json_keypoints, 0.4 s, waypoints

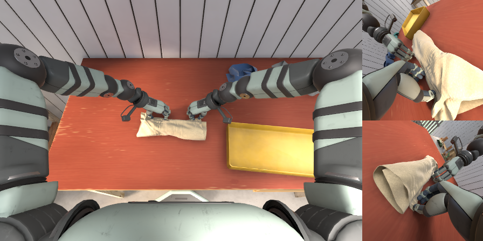R 478 -65 863, 7 0 -100, 0 100 0, 11, tips 13 28 105, 17 52 105, 3 52 105, -11 52 102. L 481 97 862, 3 0 -100, 1 100 0, 44, tips 13 -11 104, 18 -68 105, 3 -68 105, -11 -68 102. Base. Head 0 62. Camera 119 0 1516, 47 0 -88, 0 -100 0
{"right": {"points": [470.1, -65.6, 982.4, 478.1, -81.1, 862.7, 478.1, -49.7, 862.7], "thumb": [13.3, 27.6, 104.6], "index": [17.5, 51.6, 105.0], "middle": [3.3, 51.7, 105.1], "ring": [-10.6, 52.1, 102.2]}, "left": {"points": [476.6, 97.9, 982.4, 480.9, 129.5, 862.3, 480.2, 65.4, 862.5], "thumb": [12.8, -11.3, 104.0], "index": [17.5, -67.6, 105.3], "middle": [2.8, -68.1, 105.3], "ring": [-10.6, -67.8, 102.2]}, "base": [0.0, 0.0, 0.000], "head": [0.001, 1.082]}

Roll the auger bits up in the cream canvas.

{"right": {"points": [478.8, -66.7, 981.0, 486.7, -82.8, 861.2, 486.7, -50.3, 861.3], "thumb": [12.8, 26.7, 104.3], "index": [17.5, 51.2, 105.2], "middle": [3.3, 51.0, 105.5], "ring": [-10.7, 52.7, 102.2]}, "left": {"points": [481.0, 97.9, 980.6, 485.2, 129.6, 860.5, 484.6, 65.5, 860.7], "thumb": [13.2, -11.6, 103.9], "index": [17.6, -67.5, 105.6], "middle": [2.9, -68.1, 105.4], "ring": [-10.5, -67.7, 102.1]}, "base": [-0.1, 0.0, 0.000], "head": [0.004, 1.080]}
